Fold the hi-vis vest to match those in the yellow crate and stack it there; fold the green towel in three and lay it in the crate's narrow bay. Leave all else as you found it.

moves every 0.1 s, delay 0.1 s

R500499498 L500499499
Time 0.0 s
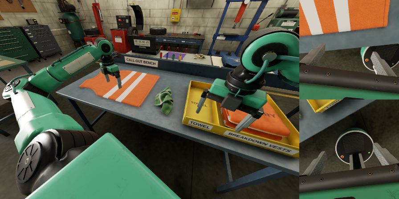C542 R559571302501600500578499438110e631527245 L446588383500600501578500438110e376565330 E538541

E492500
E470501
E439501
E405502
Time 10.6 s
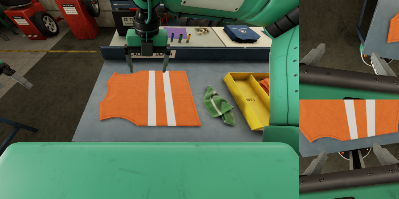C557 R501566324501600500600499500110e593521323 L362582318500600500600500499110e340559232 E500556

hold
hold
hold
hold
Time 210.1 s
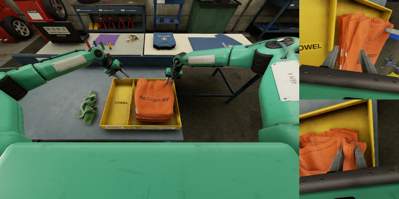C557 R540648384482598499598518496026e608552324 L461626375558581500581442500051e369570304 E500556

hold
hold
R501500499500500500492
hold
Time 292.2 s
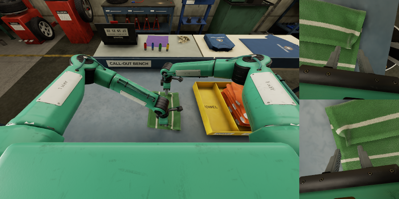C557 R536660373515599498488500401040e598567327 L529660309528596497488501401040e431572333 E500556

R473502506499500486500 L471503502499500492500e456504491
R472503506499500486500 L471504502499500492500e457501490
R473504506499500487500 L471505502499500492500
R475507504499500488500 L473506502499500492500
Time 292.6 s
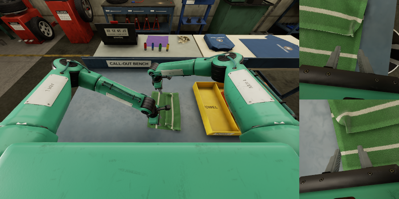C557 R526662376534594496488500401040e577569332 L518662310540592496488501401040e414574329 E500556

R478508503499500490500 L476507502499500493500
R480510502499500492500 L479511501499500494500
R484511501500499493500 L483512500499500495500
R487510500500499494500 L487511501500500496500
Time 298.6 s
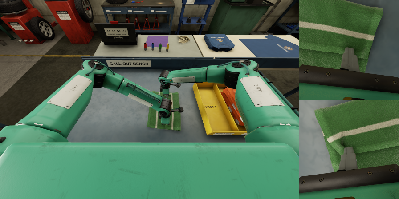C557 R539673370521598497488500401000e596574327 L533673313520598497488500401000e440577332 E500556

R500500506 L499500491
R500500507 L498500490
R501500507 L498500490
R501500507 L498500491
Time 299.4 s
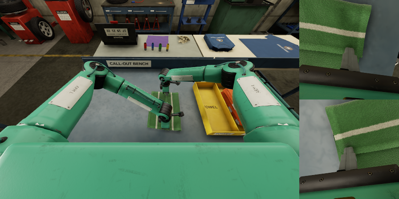C557 R540673376521598497488500401000e593575328 L532673307520598497488500401000e441579331 E500556

R501499507 L499499494
R501497504 L499498495
R500495502 L499496496
R500492501 L499493497
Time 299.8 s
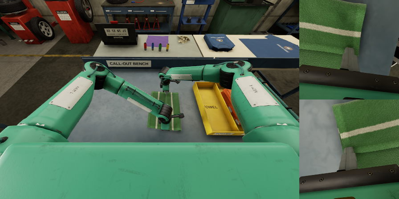C557 R540673379521598497488500401000e592575328 L532673304520598497487500401000e441579331 E500556

R500489501 L499490498
R498488500500500500540 L498489499500499499540e496491502
R494490500500500499500 L495490500500499498500
R488491499500500496500 L490491502500500496500
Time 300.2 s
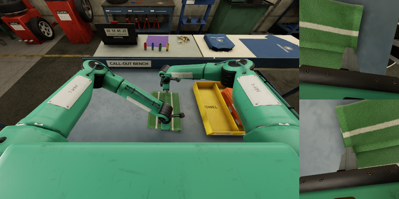C557 R540669380521598497488500401006e592573328 L531669304521598497488500401003e440577332 E500556

R483490499500500494500 L485490504500500495500
R478490499499500493500 L479491506499500493500
R475494498499500492500 L476495507499500491500
R474498496499500490500 L474499507499500491500
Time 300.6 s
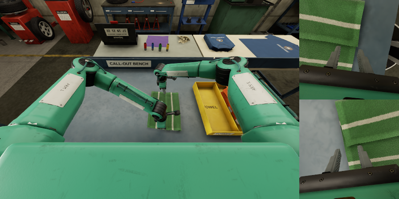C557 R534666380528596497488500401040e584572331 L526666306528596497488500401040e430575332 E500556

R473500494499500490500 L473500508499501490500
R473501494499500490500 L473501508498501490500
R474502494499500490500 L474503507499500490500
R475504495499500491500 L476505505499500491500
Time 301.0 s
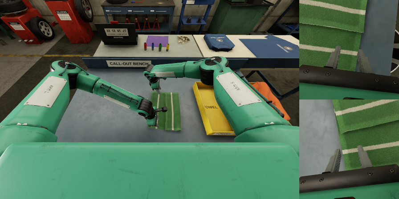C557 R523666379541591495488500401040e568574332 L515665309541591495488500401040e411576328 E500556

R480506498499500493500 L479507503499500493500e473502488
R485508500500500495500 L484509502499500495500e480501491
R490509500500500497500 L489509500500500497500e488502494
R494506500500500498500 L494506499500500498500
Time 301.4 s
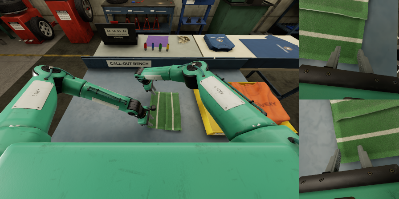C557 R514668378551586494488500401040e552579331 L507668312551586494488500401040e398577322 E500556

L498502499
R500499499
hold
hold
hold
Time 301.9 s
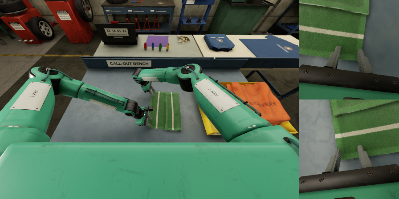C557 R512670378553585493488500401040e548581330 L504670312553585494488500401040e395578321 E500556

R501499499
R502499499
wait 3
R501501499 L501502498
R500504499 L501505497
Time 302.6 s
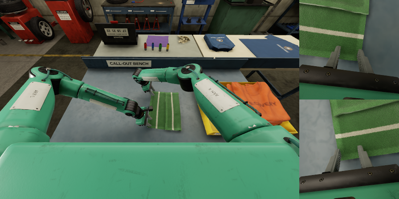C557 R512670379552585493488500401040e548581330 L504670312553585494488500401040e395578321 E500556

R500505499 L501506497
R500504500 L501505498
R500502500 L501503499
L501501499
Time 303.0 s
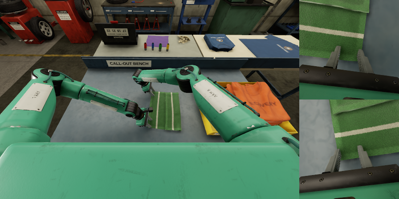C557 R512672379553585493488500401040e547582329 L505672311553585494488500401040e396580321 E500556

hold
hold
R501500498 L501500499
R501501498 L501501499
R501501499 L501502499
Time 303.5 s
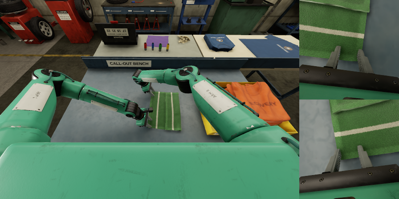C557 R512673379552585493488500401040e546583329 L505673311553585494488500401040e396580321 E500556

R501501499 L501502499
R501501499 L501502499
R501502499
hold
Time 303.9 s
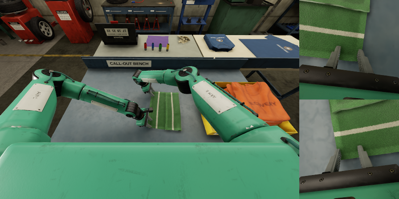C557 R512673379553585493488500401040e546583329 L505673311553585494488500401040e396580321 E500556

hold
R501501498500499500494 L501502499500500500494
L501502500
R501500497500500500492 L501502501500499501490
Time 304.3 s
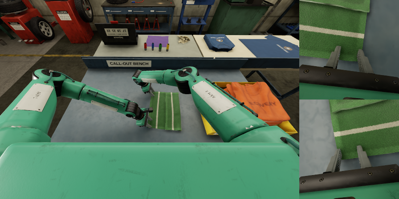C557 R512674379553585494488500401034e545584329 L505673311553585494488500401040e396580321 E500556

R501501496 L501502501
R501501496500500501496 L501502501500500500490
L501502502
R501501497500500500495 L500502502500500500490
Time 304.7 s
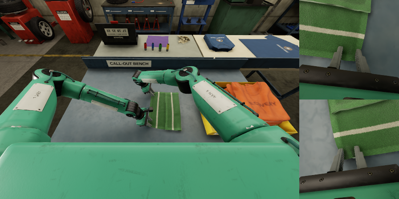C557 R512673378553585494488500401025e546583329 L505673312553584493488500401030e396580321 E500556

R501501496 L500502502
R501501496500500500495 L500502501500500501495
L501502501
R501501497500500501495 L501502501500500501495
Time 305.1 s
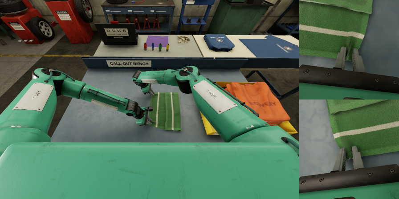C557 R511673377553585494488500401016e546583329 L505673313553585493488500401016e396579322 E500556

R501501497
R501501496500500500494 L500502502500500501494
R501501495500500500494 L501502503500500500494
R501501495500500500495 L501502503
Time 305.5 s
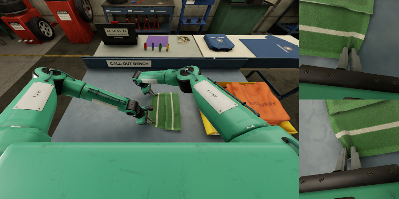C557 R511673376553585494488500401009e547583329 L505673314553585493488500401007e397579322 E500556

R501501496500500500495
hold
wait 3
R502498498500500501500 L501499499501500502500
R503494498500501502500 L502495499501500503500
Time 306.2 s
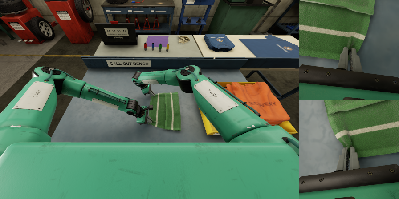C557 R511673375553585494489500401005e548583329 L505673315553584493488499401007e397578322 E500556

R505488499500501504500 L505490499501500504500
R507484499501501505500 L508486498501500505490
R510481498501500508500 L511483497502500508500
R513481497501500511500 L513481497502500511500
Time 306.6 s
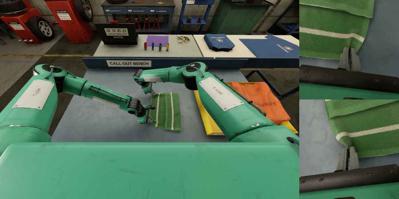C557 R513670375549587494488500401005e554579331 L507669315549587494488500401004e400576324 E500556

R515481498501500513500 L515482497502500512500
R516484497501501513500 L515484497502500513500
R515486497501501513500 L515486497502500513500
R514487498502500513500 L514487498501500513500
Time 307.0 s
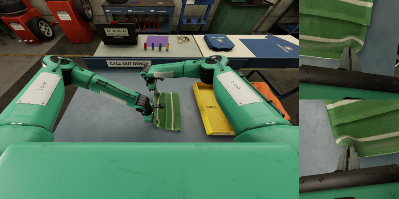C557 R518663374534594496488500401005e572572333 L512663314533594497488501401004e412569330 E500556

R513489498502500513500 L514489498501499513500
R513490497501500513500 L513490497502499513500e543483507
R513492497501500513500 L513492497502500513500
R513493498502500513500 L513493497502500513500
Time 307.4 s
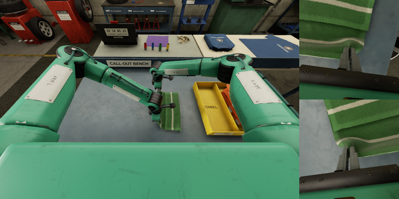C557 R524658373515599498488500401005e589569330 L517658313515599499489500401004e429562333 E500556

R512495498502500513500 L512494497502500513500
R511495498502501513500 L511495498502500513500
R511496498501501512500 L511496498501500512500
R509496498501500511500 L509496498501500511500
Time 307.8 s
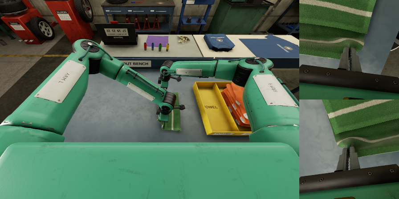C557 R529656373496600501488500401005e604570325 L522656313496600501488501401004e446558334 E500556

R507497498501500508500 L507497498501500508500
R504498498501500506500 L504498498501500506500
hold
hold
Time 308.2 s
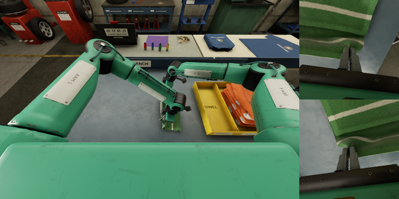C557 R532655372483599502488500401005e613571320 L526655312483598502488500401004e456558333 E500556

L499500499
hold
hold
R500499499
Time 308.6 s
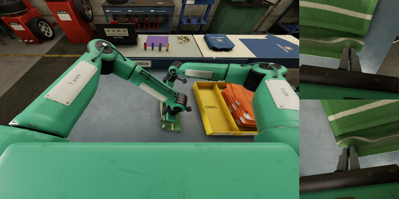C557 R532655372482598502488500401005e613572320 L526655312482598503488500401004e457558332 E500556

R499500499 L498499499
hold
hold
hold
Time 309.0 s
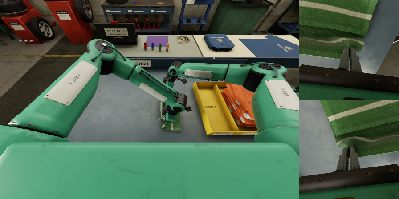C557 R532655372482598502488500401005e613572320 L526655312482598503488500401004e457558333 E500556

hold
R498499499 L499500499
L498500499
R497499499 L497499499 B500498500
R496499499 L496499499 B500497500
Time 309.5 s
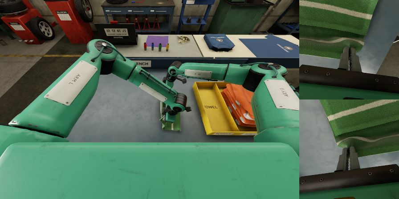C557 R532655372482598502488500401005e613572320 L525656312482598503488500401004e457558333 E500556

R496499499 L496499499 B500496500
R495499499 L495499499 B500496500
R494498499 L493499499 B500494500
R492498499 L492499499 B500493500
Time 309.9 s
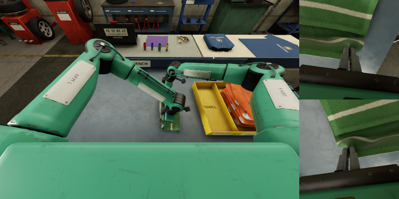C557 R530655372482598502488500401005e612572320 L524655312482598503488500401004e455557333 E500556

R492499499 L492499499 B500493500
R491499499 L491499499 B500492500
R490499499 L489500500e493497502 B500491500
R489499499 L489500500 B500490500
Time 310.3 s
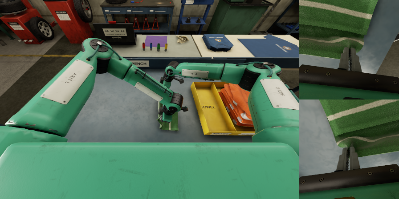C557 R527655372482598502488500401005e609572321 L521655312482598502488500401004e452557333 E500556

R489499499 L489499499 B500490500
R488499499 L488499499 B500489500
R487499499 L487499499 B500488499
R486499499 L487499499 B500487499
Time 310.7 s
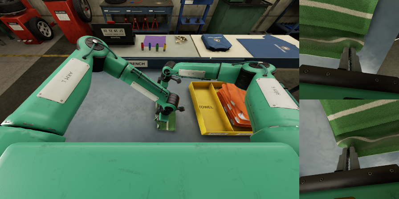C557 R522655372483598502488500401005e606573323 L516656312482598503488500401004e449556334 E500556

R486499499 L486499499 B500486500
R486499499 L486499499 B500486500
R485499499 L485500499 B500486500
R484498499 L484500499 B500485500
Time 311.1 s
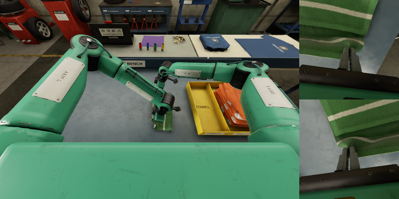C557 R517656373483598502488500401005e601573325 L510655312482598503488500401004e444555334 E500556

R484499499 L483499499 B500485500
R484499499 L483499499e487494500 B500484500
R483499499 L483499499 B500484500
R483499499e483499506 L483499499 B500483500
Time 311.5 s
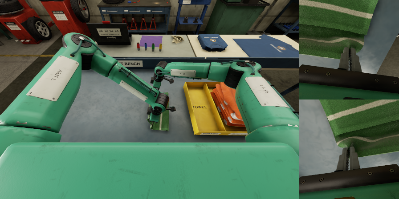C557 R510655373483598502488500401005e596574327 L504656312482598503488500401004e438553334 E500556

R483499498 L483499499 B500483499
R482498499 L482500499 B500482499
R482499499 L482499499 B500482500
R482499499 L482499499 B500482500
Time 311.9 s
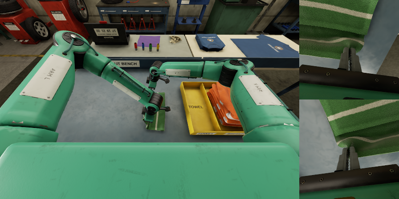C557 R503655373483598502488500401005e590573329 L496656312482598502488500401004e432552334 E500556

R481499499 L482499499 B500482500
R482499499 L482500499 B500483500
R482499498 L482499499 B500482500
R482499499 L482499500 B500482499
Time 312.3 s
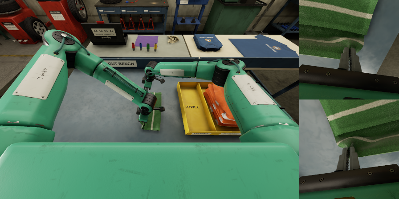C557 R495655373483598502488500401005e583574330 L489655312482598502488500401004e425551333 E500556

R483499499 L482499499 B500482500
R483499499 L482500499 B500483500
R482499499 L482500499e486496496 B500483500
R482499498 L483499499e488496496 B499483499
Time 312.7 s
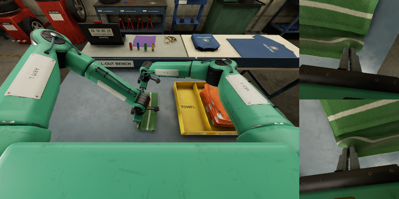C557 R488655373483598502488500401005e577575331 L481655312482598503488500401004e417549332 E500556

R484499499 L483499499e486496496 B499483500
R484498499 L484498499 B500483500
R484500498 L484499499 B500483500
R485499499 L484500500 B500484500
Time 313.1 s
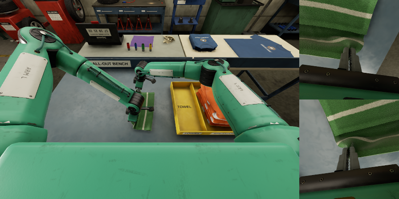C557 R480655373483598502488500401005e570576332 L474655312482598503488501401004e411548330 E500556

R486499499 L485500499 B500485500
R485499499 L486499498 B500485500
R486499499 L486499499 B500486499
R487499499 L486499499 B500486500
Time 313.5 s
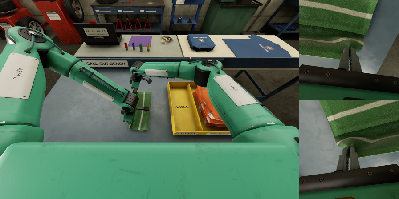C557 R474656373483598502488500401005e564576332 L468655312483598503488500401004e405547328 E500556

R488499499 L487499499 B500487500
R487499499 L488499499 B500487500
R489498499 L489499499 B500488499
R490499499 L490499499 B500489500
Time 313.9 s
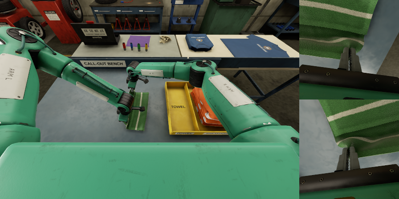C557 R469655373483598502488500401005e559577332 L463655312483598503488500401004e400546326 E500556

R491499499 L491499499 B500490500
R491499499 L491499499 B500490500
R492498499 L491500499 B500491500
R493499498 L493499499 B500492500
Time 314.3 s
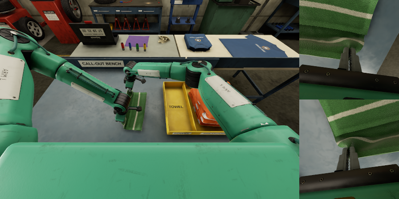C557 R464656373483598502488500401005e555577331 L458655312483598503488501401004e396545324 E500556

R494499499 L494499499 B500493500
R495499499 L495499499e497497498 B500494500
R496498499 L496499499e500496499 B500495500
R497499499 L497499499e499497499 B500496500
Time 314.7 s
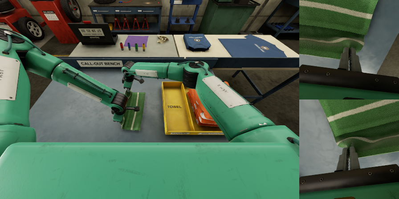C557 R462655373483598502488500401005e552577331 L456655312483598503488501401004e393544322 E500556

R498499499 L497499499e496500498 B500497500
R499499499 B500497500
R499498498 L499499499
R500499498
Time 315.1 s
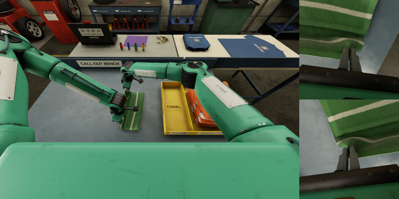C557 R461655373483598502488500401005e551578331 L454655312483598503488501401004e392544321 E500556

hold
hold
hold
hold
